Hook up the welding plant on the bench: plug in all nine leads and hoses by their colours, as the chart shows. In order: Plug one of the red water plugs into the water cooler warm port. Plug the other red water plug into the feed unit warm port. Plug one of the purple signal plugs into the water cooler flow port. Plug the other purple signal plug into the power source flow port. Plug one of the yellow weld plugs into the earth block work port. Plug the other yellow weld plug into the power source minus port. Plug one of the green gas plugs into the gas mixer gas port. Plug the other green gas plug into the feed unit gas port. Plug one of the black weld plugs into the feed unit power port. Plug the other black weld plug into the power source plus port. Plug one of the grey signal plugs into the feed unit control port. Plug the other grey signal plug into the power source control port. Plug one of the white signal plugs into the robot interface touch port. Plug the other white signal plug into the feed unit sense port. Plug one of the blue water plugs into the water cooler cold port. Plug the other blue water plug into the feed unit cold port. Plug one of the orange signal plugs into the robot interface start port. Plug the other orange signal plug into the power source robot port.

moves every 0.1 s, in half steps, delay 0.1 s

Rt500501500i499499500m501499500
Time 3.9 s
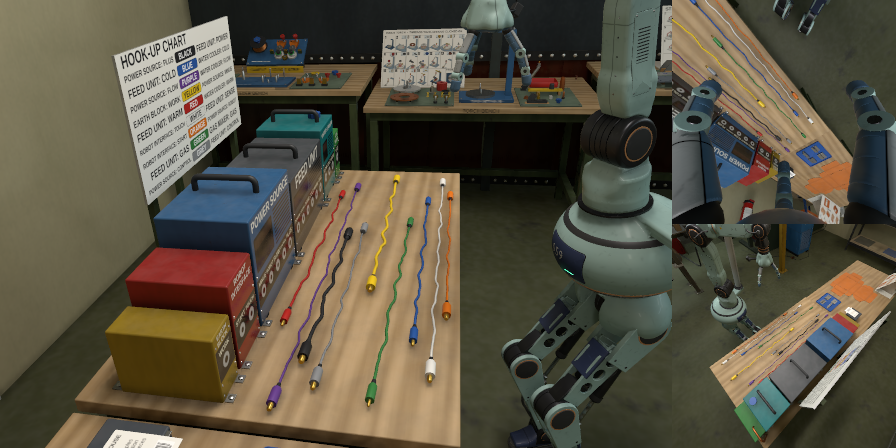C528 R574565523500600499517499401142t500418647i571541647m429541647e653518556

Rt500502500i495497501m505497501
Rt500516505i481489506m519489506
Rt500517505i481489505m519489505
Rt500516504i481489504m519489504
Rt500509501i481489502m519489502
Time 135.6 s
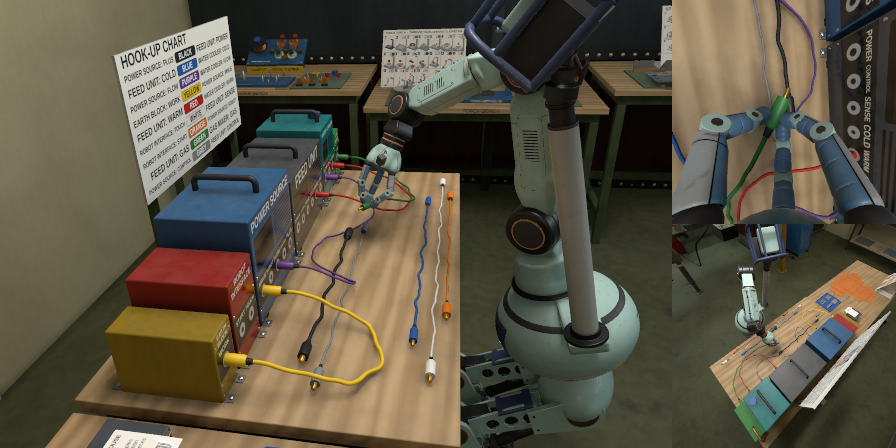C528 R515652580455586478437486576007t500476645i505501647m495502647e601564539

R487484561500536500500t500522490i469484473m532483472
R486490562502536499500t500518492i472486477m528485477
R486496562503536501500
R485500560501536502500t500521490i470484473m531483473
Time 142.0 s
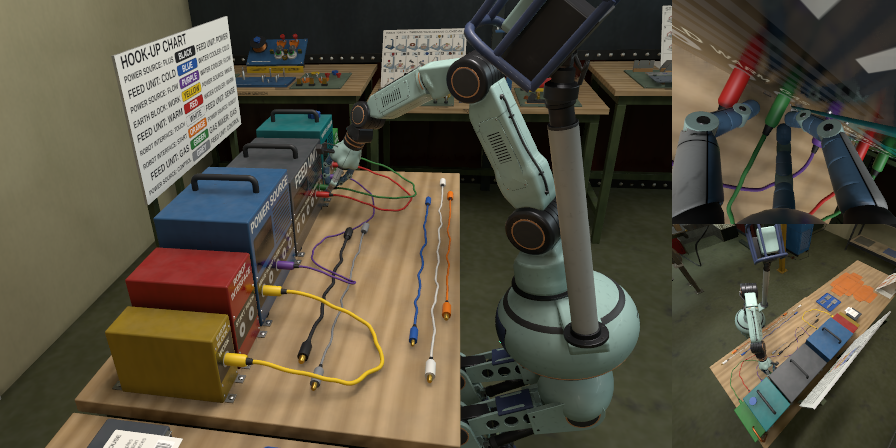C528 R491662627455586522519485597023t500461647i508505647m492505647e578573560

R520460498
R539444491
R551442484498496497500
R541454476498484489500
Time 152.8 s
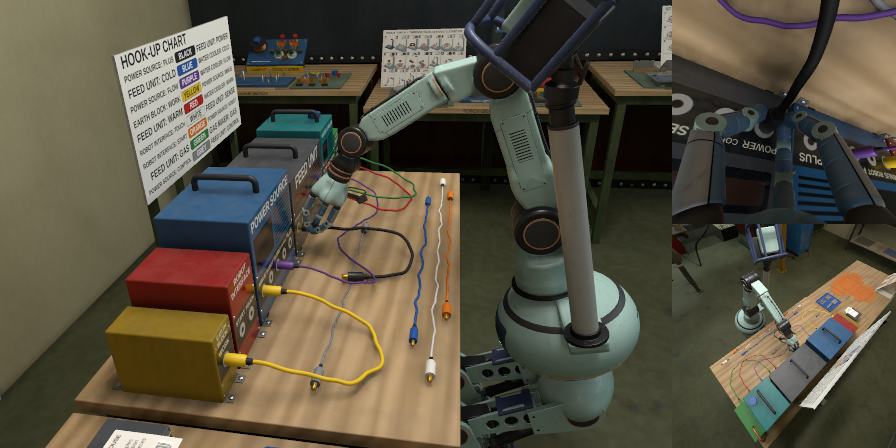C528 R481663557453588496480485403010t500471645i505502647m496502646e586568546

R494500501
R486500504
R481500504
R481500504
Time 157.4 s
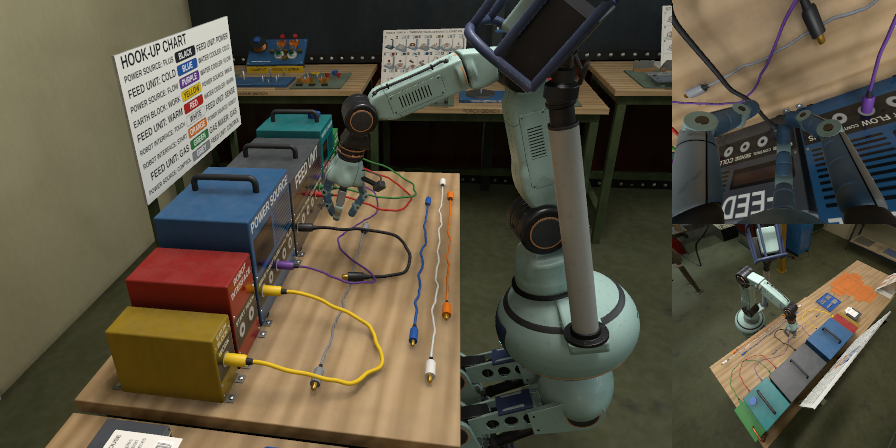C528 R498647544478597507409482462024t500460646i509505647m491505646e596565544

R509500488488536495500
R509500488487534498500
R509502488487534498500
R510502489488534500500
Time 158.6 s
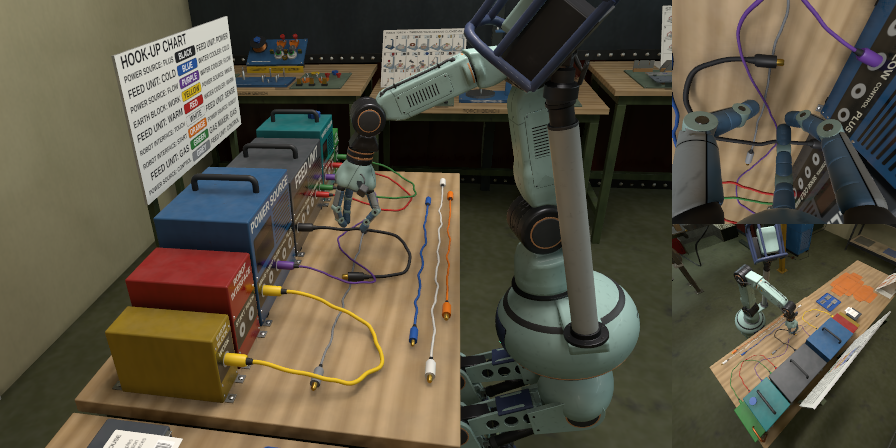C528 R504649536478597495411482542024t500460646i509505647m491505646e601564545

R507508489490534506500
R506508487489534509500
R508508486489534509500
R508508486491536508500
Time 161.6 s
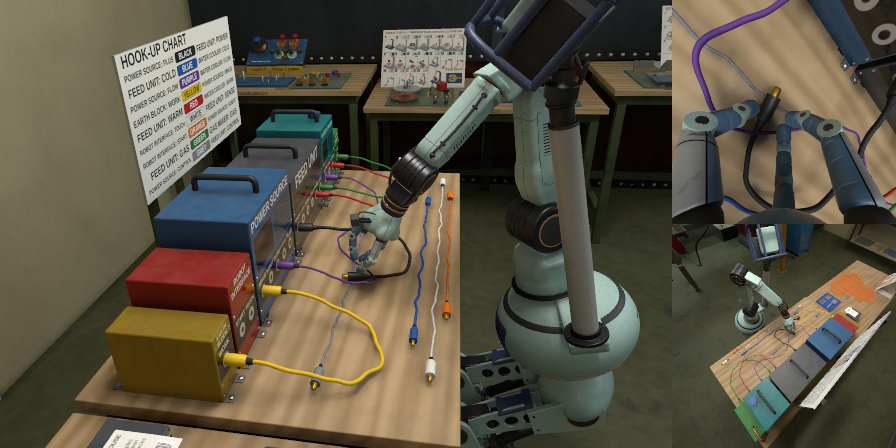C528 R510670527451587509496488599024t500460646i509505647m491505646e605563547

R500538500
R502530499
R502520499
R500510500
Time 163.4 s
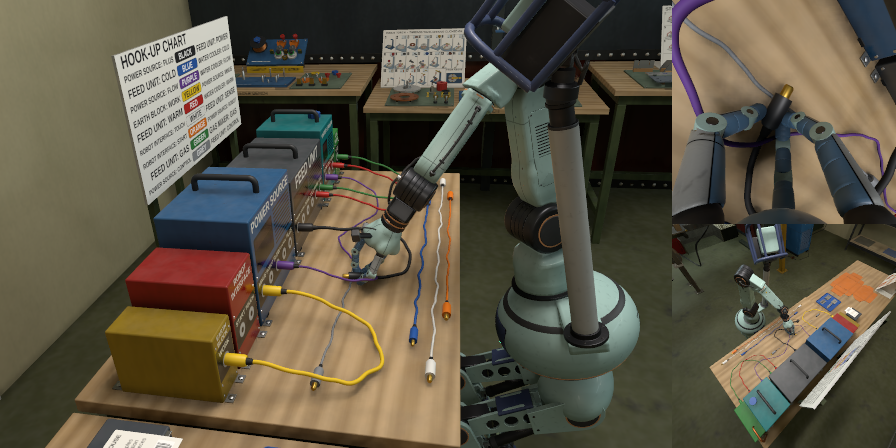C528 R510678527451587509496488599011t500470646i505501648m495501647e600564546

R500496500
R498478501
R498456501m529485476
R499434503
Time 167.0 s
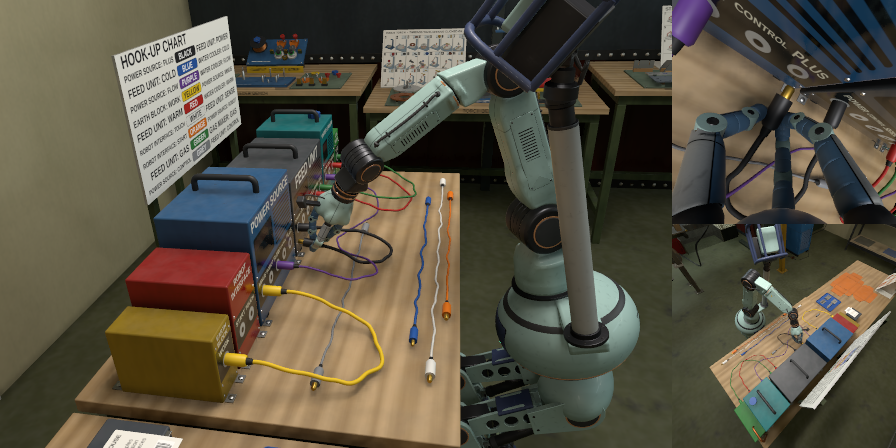C528 R484663542454586522518485597011t500470646i504502648m494501648e588567543

hold
hold
hold
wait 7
R498500501499500498500
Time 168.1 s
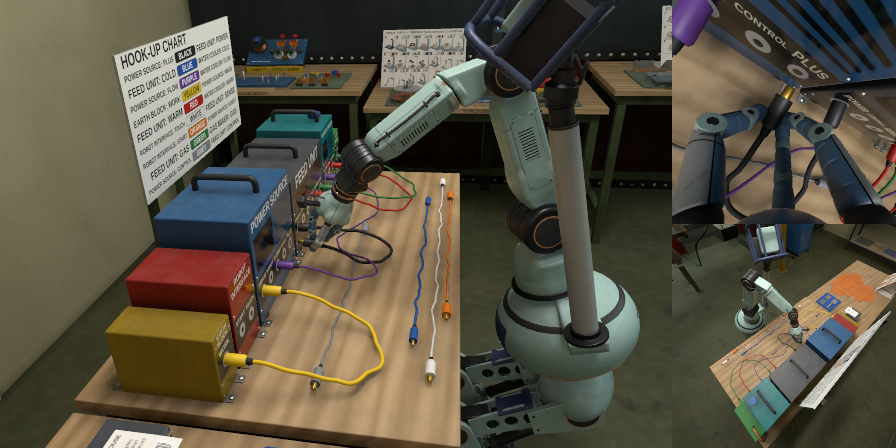C528 R484663542454586522518485597011t500470646i504502648m494501648e588567543

R490502506499500494500
R480504509497498488500
R476502507497498488500
R477502504498498492500
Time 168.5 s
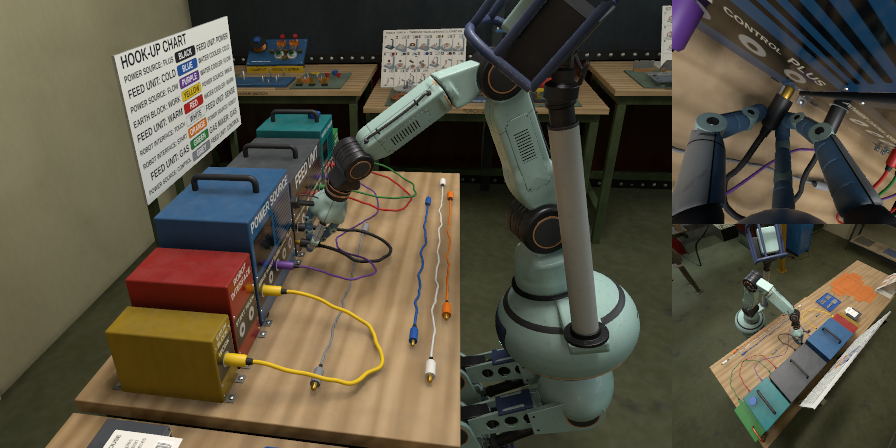C528 R482664543460589520516485598011t500470646i504502648m494501648e584568543

R481500504m530485476
R486500504
Rt500525489i468482471m533483472
Rt500528487i465481467m535482467
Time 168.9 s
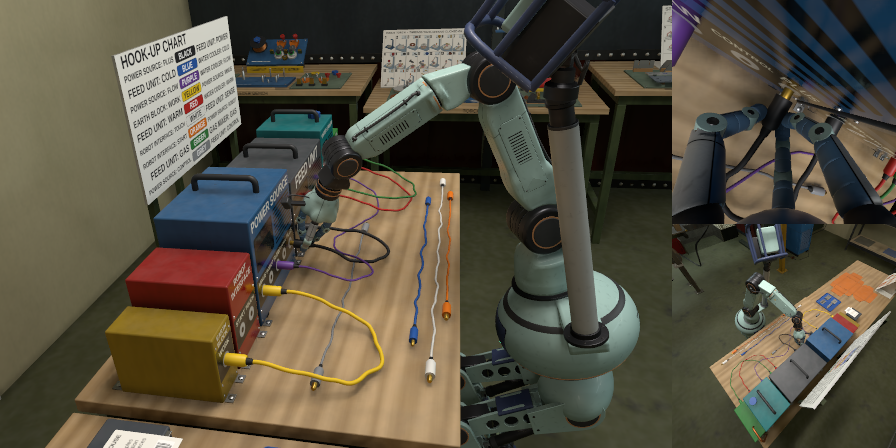C528 R478664544462590519515486598011t500470646i504502648m494501648e580570542

Rt500531485i463479462m538480463
Ri463479463
Rt500530485
R498498501503502505500
R498498501503502510500
R497496502502502511500
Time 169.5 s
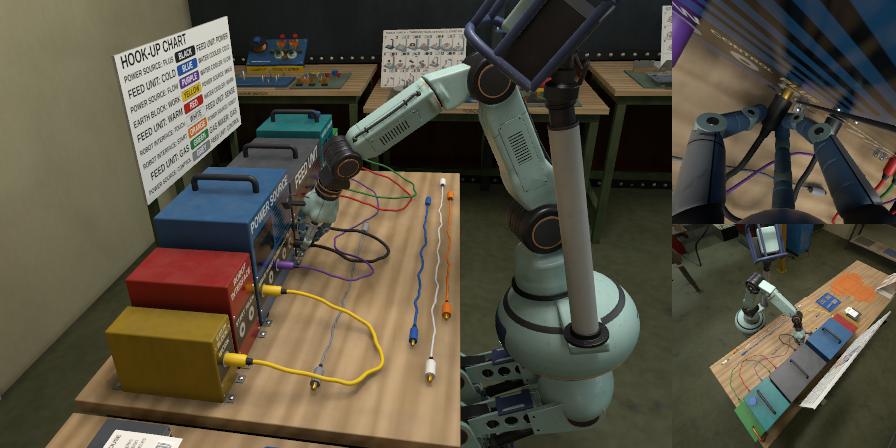C528 R478664544461590520516485598010t500470646i504502648m494501648e580570542

R492496502501502509500
R486496504
R482498506500500504500
R478496506
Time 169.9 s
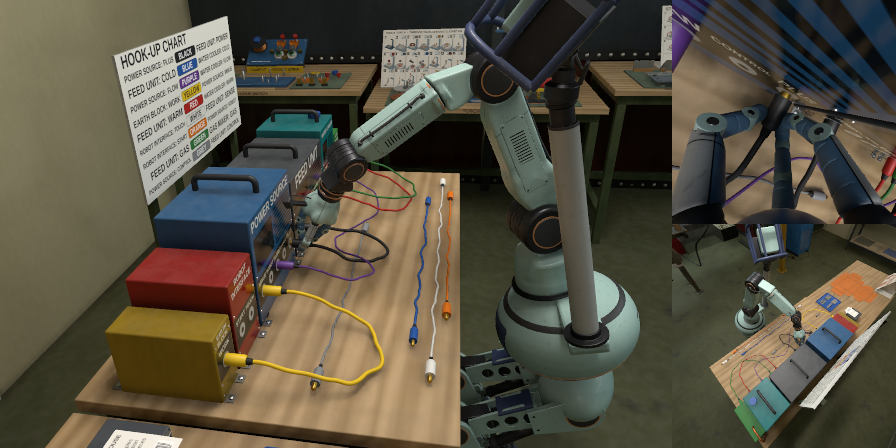C528 R477664544456587521517485597010t500470646i503501648m494501648e581569542

R476496507
R478498506
hold
hold
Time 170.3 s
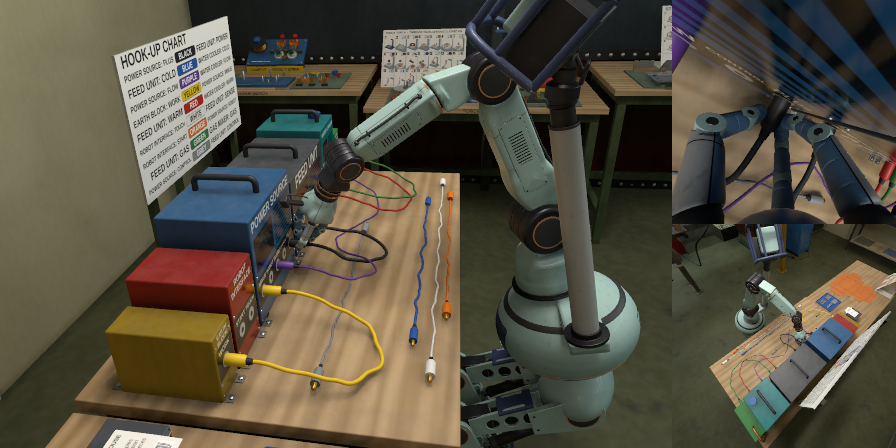C528 R475663544456587521516485598010t500470646i502501647m493500648e579570542

R497500502
R507500500
R507500500
R505498501500502500500
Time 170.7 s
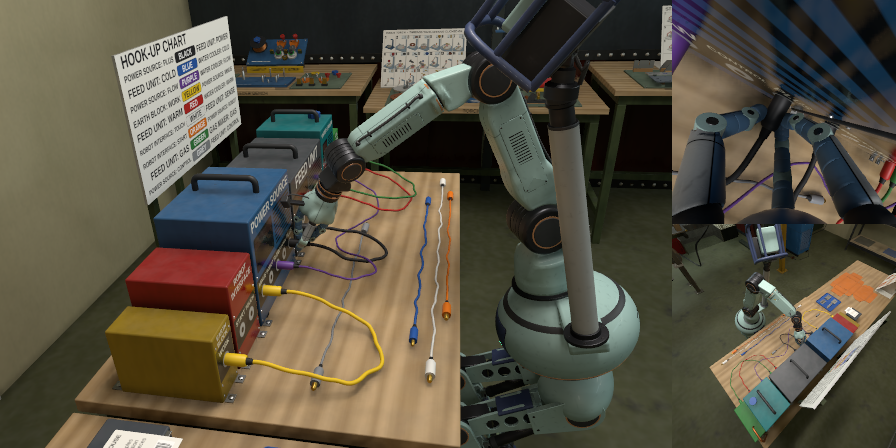C528 R476663544455587521517485598010t500470646i503501648m494501648e580569542

hold
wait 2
Rt500494500i494498494m507499494
Rt500490500i507505501m497505500
Rt500488500m497505499
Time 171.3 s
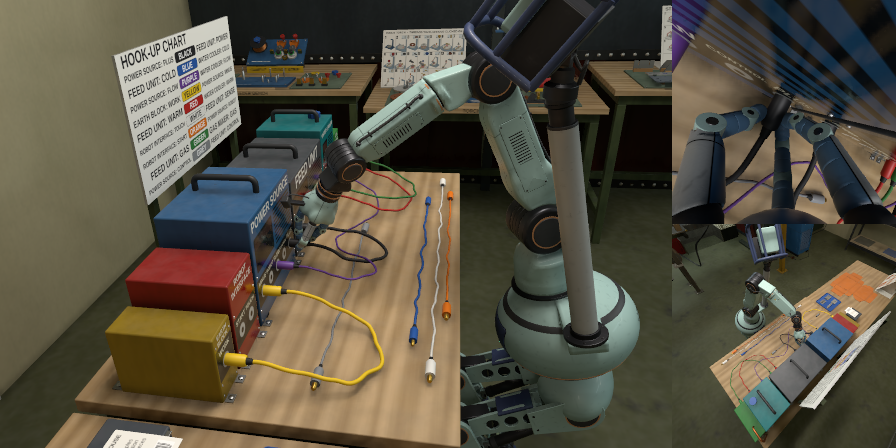C528 R476663545455587521517485597013t500467646i504501648m494501647e581569542

Ri503503500m498504500
Rt500500501
Rt500504501
Ri500500499
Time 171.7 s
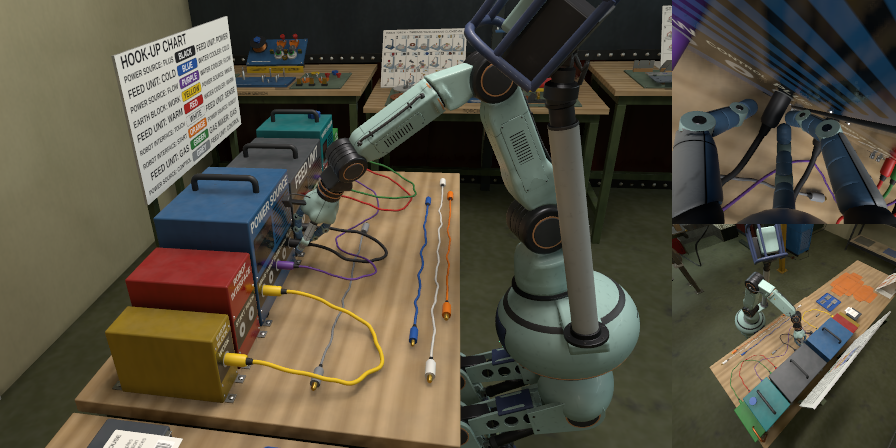C528 R476663544455587521517485597024t500459646i508505647m491505647e581569543

Rt500502500
hold
hold
R509482499
R520460498
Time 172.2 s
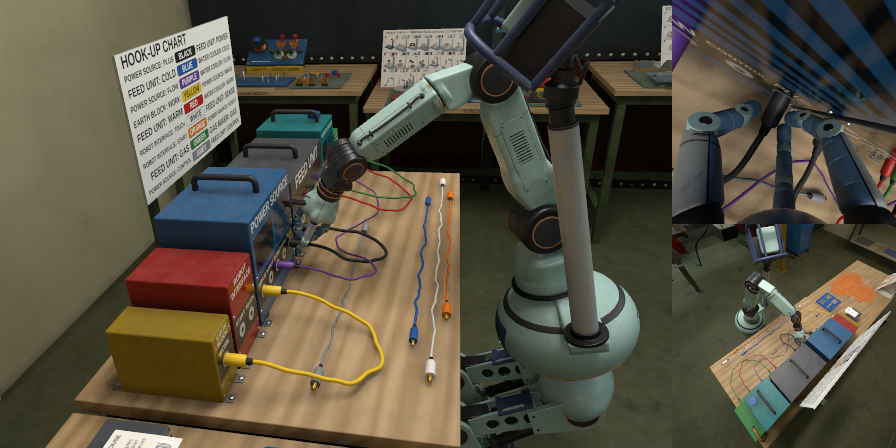C528 R476663544455587521517485597022t500462647i508505647m491505647e581569543

R539444495
R553442495501496497500
R551456507501486490500
R539474523500476481500
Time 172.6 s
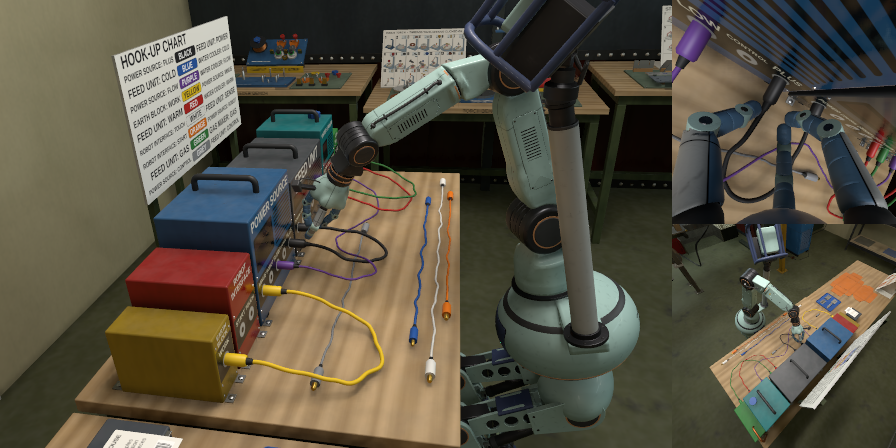C528 R486651544455587520514485598022t500462647i508505647m491505647e595565544

R526486531499470479500
R518492534502468480500
R518494534504470479500
R516494535504470479500
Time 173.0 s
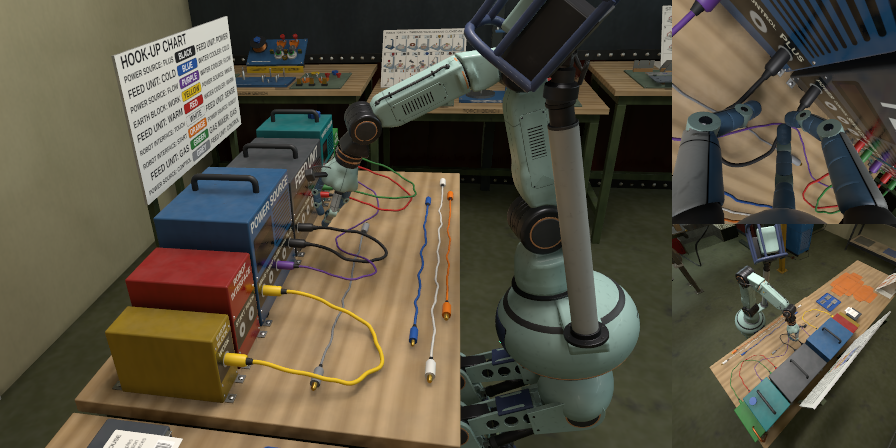C528 R492648550465593512490483598022t500462647i508505647m491505647e596565544

R516496535504470479500
R517496532507470480500
R516498530508470482500
R517500532509468481500
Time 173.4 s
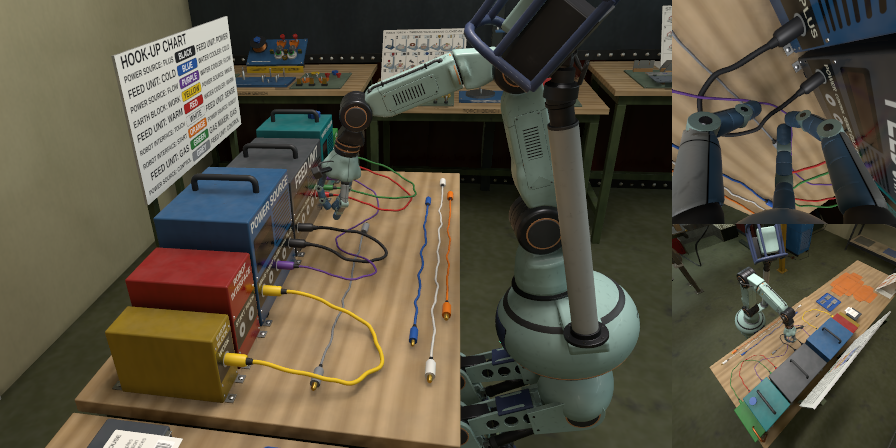C528 R495647557475596509468483593022t500462647i508505647m491505647e594565544

R517502532510470482500
R517504532510470482500
R517504529511470484500
R517506529513470483500
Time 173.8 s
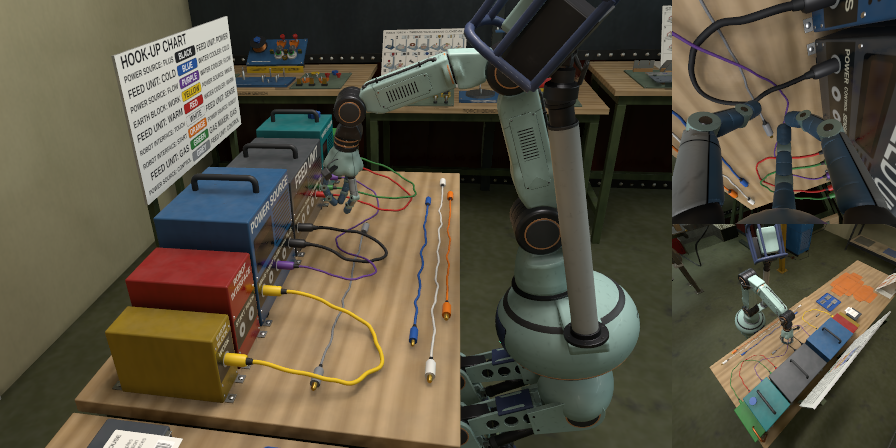C528 R499648564486598511444483581022t500462647i508505647m491505647e591566545

R517508529514470485500
R517510529514470485500
R519512528515470486500
R519514528517470485500
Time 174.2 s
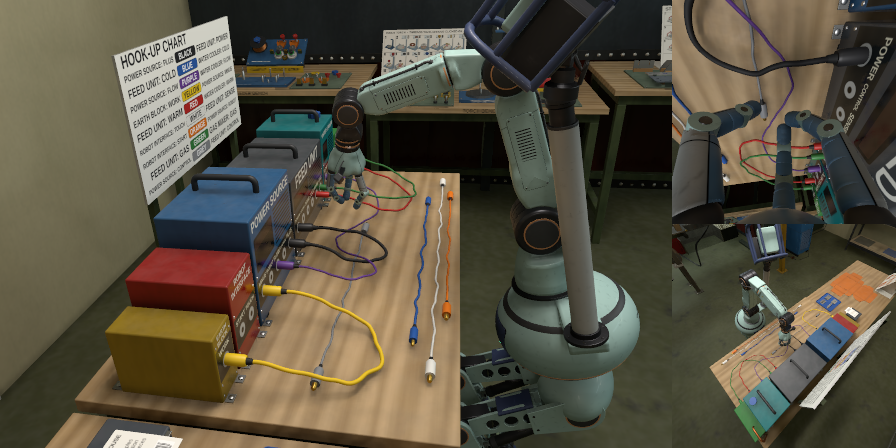C528 R504650571495598520423483562022t500462647i508505647m491505647e590566545

R521514527518470487500
R522516529516470488500
R521514527517470490500
R521516527518470492500
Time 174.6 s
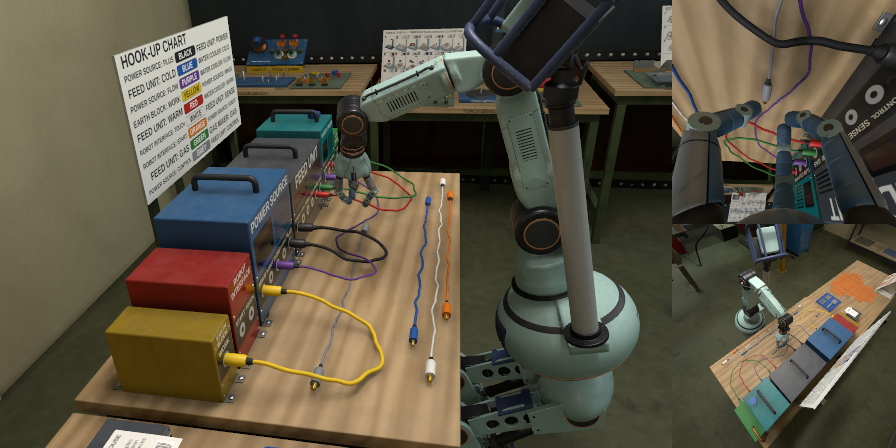C528 R508652577497595530411484543022t500462647i508505647m491505647e591566545

R520524523517472493500
R517532520515476494500
R510538513510486497500
R503538505504496500500
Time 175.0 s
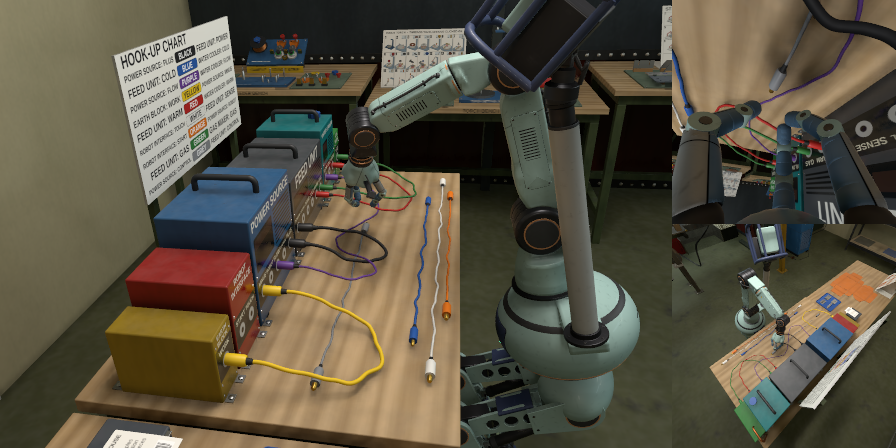C528 R512658583495591541403485521022t500462647i508505647m491505647e593565545

R500526500
hold
hold
hold
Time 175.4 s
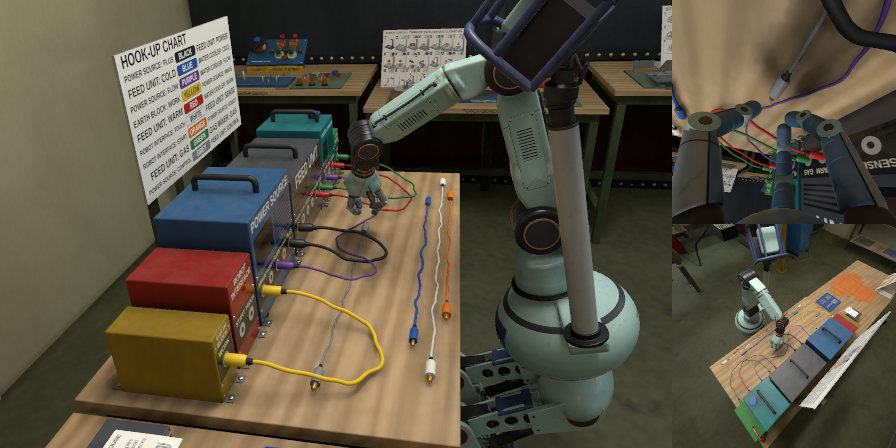C528 R512663584494590543403485519022t500462647i508505647m491505647e591566545

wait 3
R497518499499500498500
R494538497500502496500
R491550496499502494500
R492552498
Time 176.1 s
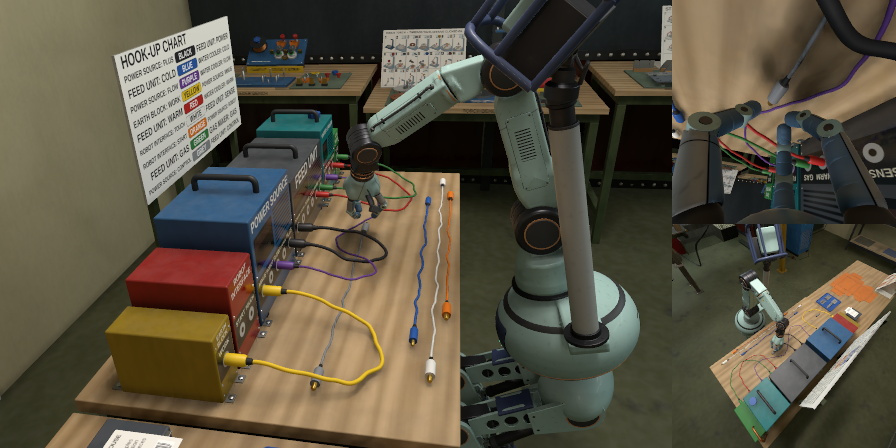C528 R512667583496590542403487519022t500462647i508505647m491505647e588567545

R496546500499502498500
R500538500
R500520500
R502506499
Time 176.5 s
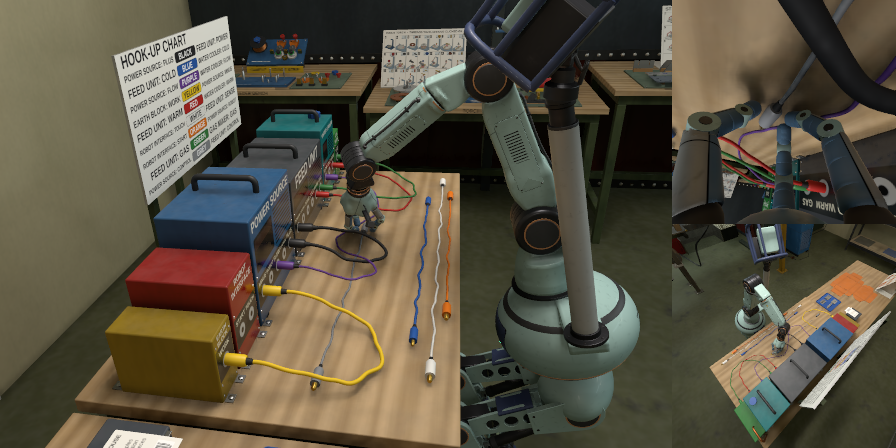C528 R511677583499591542403489521022t500462647i508505647m491505647e581569547

hold
hold
R500502500t500504501i495498500m505497500
Rt500504500
Rt500505500i496497500
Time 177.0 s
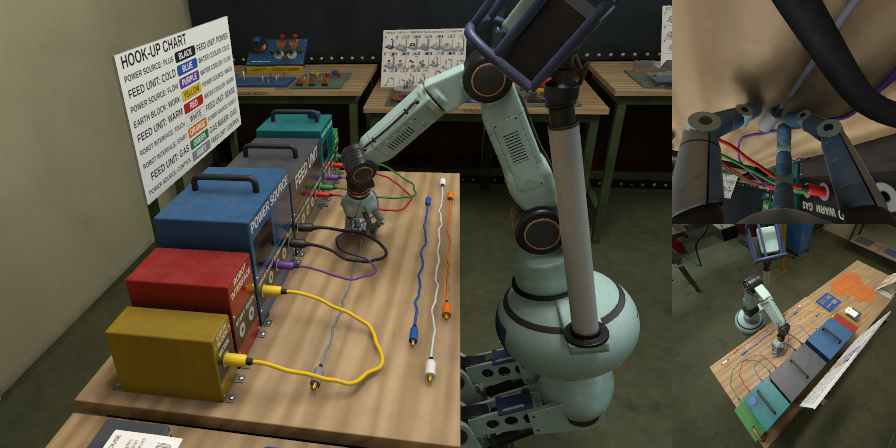C528 R511678583499591542403490521021t500464646i508505647m492505647e581570547

Rt500506500i497498499
hold
Rt500505500
Rt500506500
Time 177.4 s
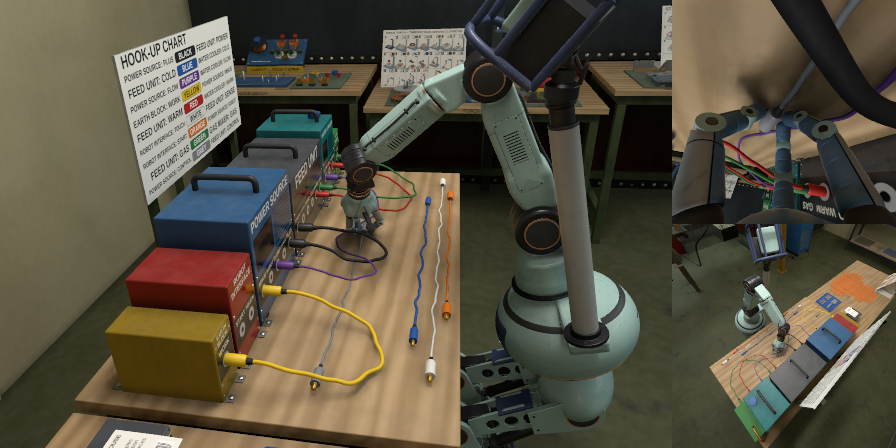C528 R511678583499591542403490521014t500469647i507503648m493503648e581570547

Rt500506498i490495494m511495494
Rt500517493i477488483m524487482
Rt500527486i467481469m534481468
Ri467482469m534482468
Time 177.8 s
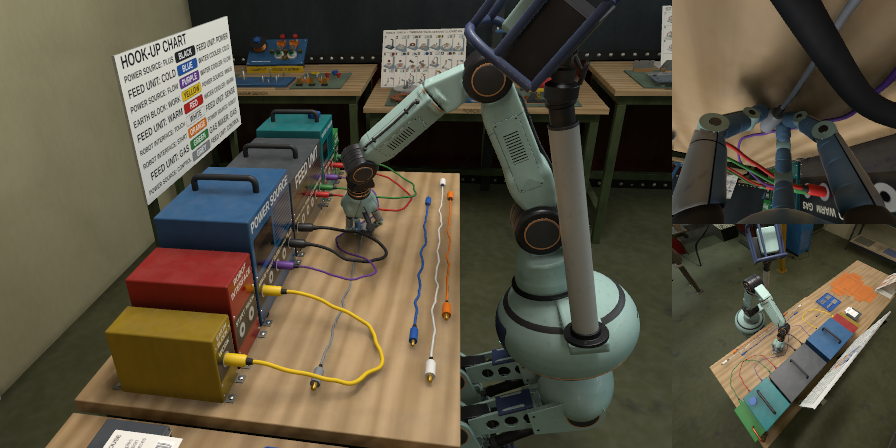C528 R511678583499591542403489521010t500472646i505502647m495502647e581570547

Rt500519491i473486478m527486477
Rt500519492m527486478
hold
R499498498
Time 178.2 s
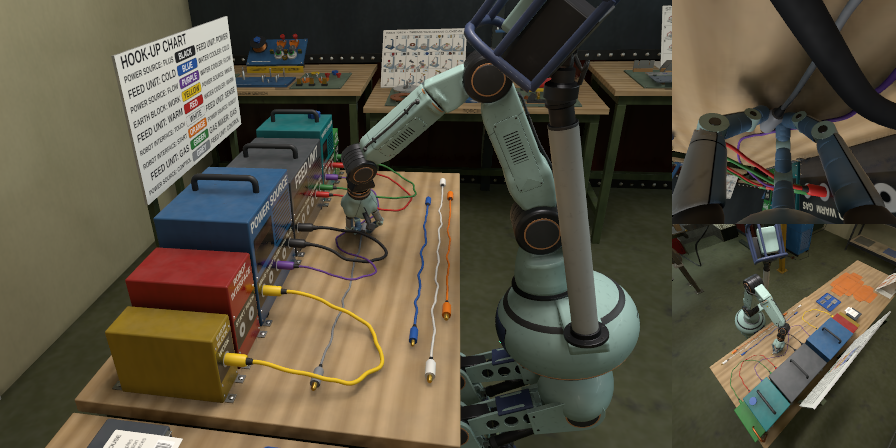C528 R511678583499591542403489521009t500473646i505502647m495502647e581570547

R496488489
R496470481
R499444491500498500500
R501424509500496500500
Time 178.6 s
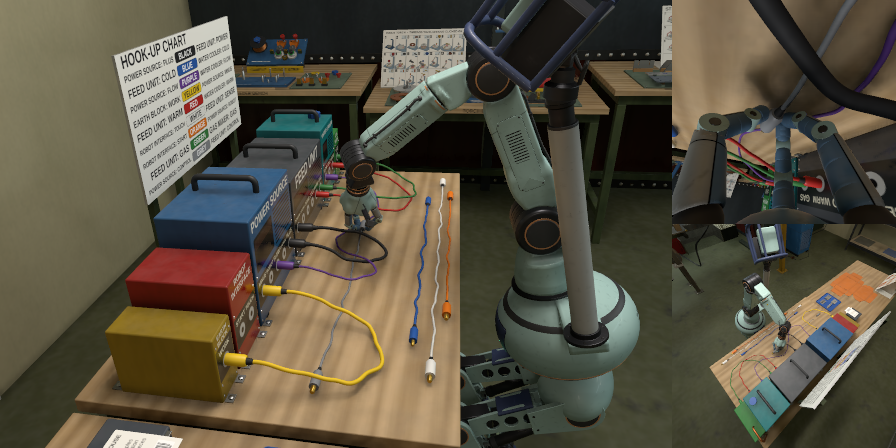C528 R510671581498591542403489520009t500473646i505502647m495501647e584568546

R506414529500490500500
R509414546501486502500t500520491i472485476m529485476
R511412554501484502500t500519492i473486478m527486478
R512410556501484502500
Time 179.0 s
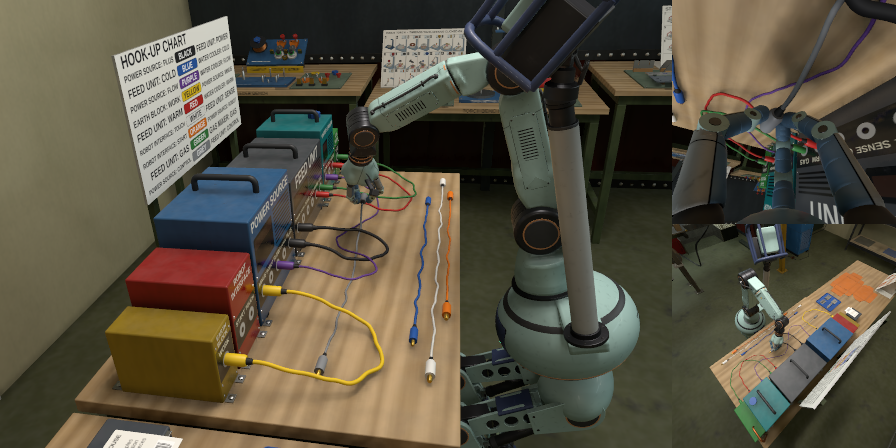C528 R512652590493591541401488510009t500473646i505502647m495501647e595565544

R510412557501484502500t500520491i472485476m528485476
R510412557500482500500t500519492i473486478m527486478
R512412556502482499500
R512414556503484501500t500520491i472485476m529485476
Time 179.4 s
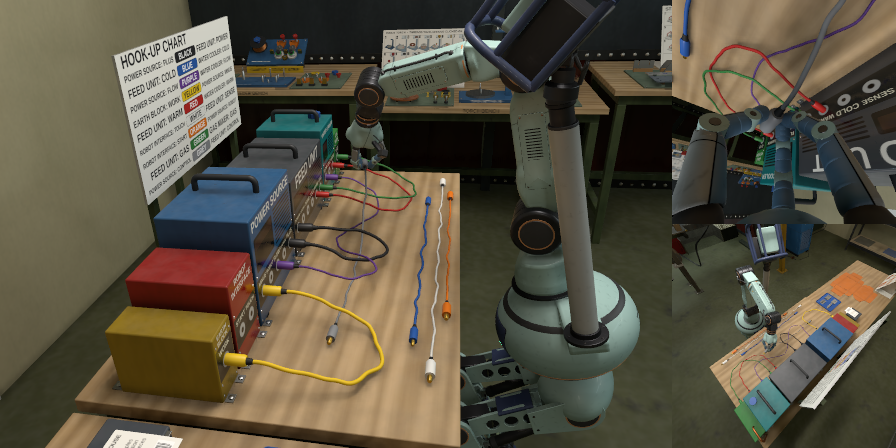C528 R513635600487591540401487498009t500473646i505502647m495501647e600564543

R512412556501484502500t500519492i473486478m527485477
R510414552501482502500m527486478
R506424529501476502500
R500440500500470500500t500522490i470484474m530484474
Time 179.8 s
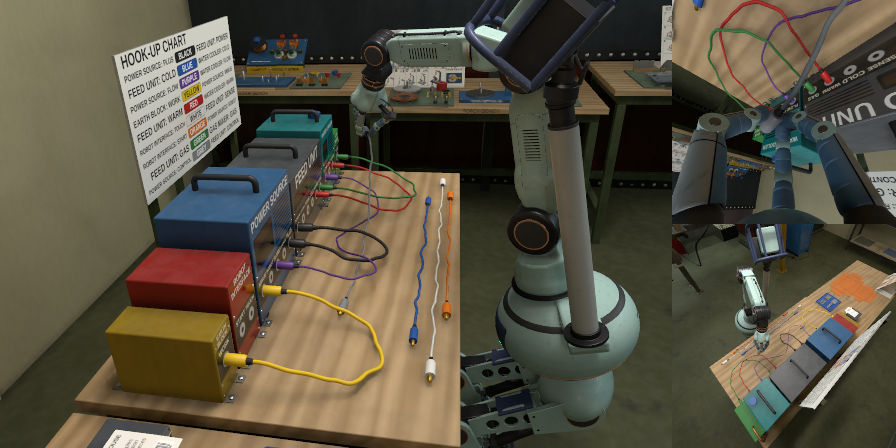C528 R515615612480590538402485484009t500473646i505502647m495501647e600564541

R494464462502466499500t500521491i471485476m529485475
R488488433502464499500t500519492i473486478m527486478
R484498419500464500500
R484500419498464501500t500522490i470484474m530484474
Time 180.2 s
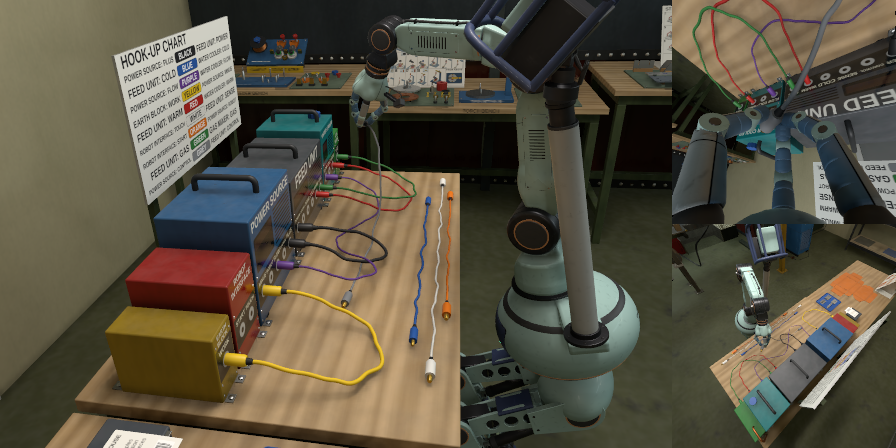C528 R513609602471590532410486459009t500473646i505502647m495501647e605563538

R485502420498462501500t500525488i468483470m533483469
R485504423500462500500t500527486i465481466m535481465
R483512429500464500500
R483522431497464499500
